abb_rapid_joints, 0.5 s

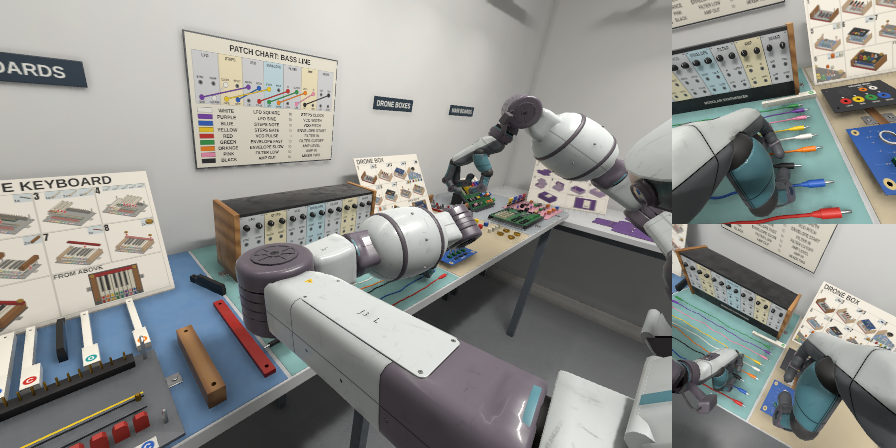R joints 126 77 -59 112 95 -93 36, 622 -400 238, -22 15 -96, 98 6 -21, 8, tips 24 38 133, 26 78 135, 9 54 93. L joints 120 8 -87 109 45 -93 120, 657 -263 5, 5 -34 -94, -97 -25 4, 8, tips 24 -38 134, 27 -78 135, 8 -54 93. Torso joints 282. Base. Camera 226 441 450, 70 -62 -36, -64 -76 7
T_ROB_R: MoveAbsJ [126.4,77.3,-59.4,112.1,95.4,-93.2,36.4], vmax, fine, tool0;
T_ROB_R: g_MoveTo 7.5;
T_ROB_R: Set_thumb [24.3,38.3,133.0];
T_ROB_R: Set_index [26.3,78.3,134.9];
T_ROB_R: Set_middle [8.5,54.1,92.7];
T_ROB_L: MoveAbsJ [119.6,7.8,-87.2,108.8,45.1,-93.1,119.8], vmax, fine, tool0;
T_ROB_L: g_MoveTo 7.8;
T_ROB_L: Set_thumb [24.2,-37.7,133.6];
T_ROB_L: Set_index [26.6,-77.6,135.3];
T_ROB_L: Set_middle [8.3,-54.3,92.6];
Set_torso [281.9];
Set_base [0.0,0.0,0.0];

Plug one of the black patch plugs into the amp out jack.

T_ROB_R: g_MoveTo 8.1;
T_ROB_R: Set_thumb [24.3,37.7,132.9];
T_ROB_R: Set_index [26.2,78.8,135.0];
T_ROB_R: Set_middle [8.5,54.2,92.5];
T_ROB_L: MoveAbsJ [119.4,8.1,-88.0,108.8,44.9,-91.7,119.9], vmax, fine, tool0;
T_ROB_L: g_MoveTo 8.2;
T_ROB_L: Set_thumb [24.1,-37.3,133.1];
T_ROB_L: Set_index [26.4,-77.9,134.9];
T_ROB_L: Set_middle [8.8,-54.3,92.9];
